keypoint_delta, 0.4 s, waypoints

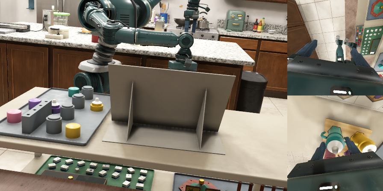R 182 370 1328, 0 100 0, -95 -1 -32, 64. L 288 184 1960, 0 100 0, -47 0 -88, 110. Base. Camera 494, 2 29 96, 100 -8 0

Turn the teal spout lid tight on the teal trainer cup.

R500500501451501550549501448 L500500500 B500500500
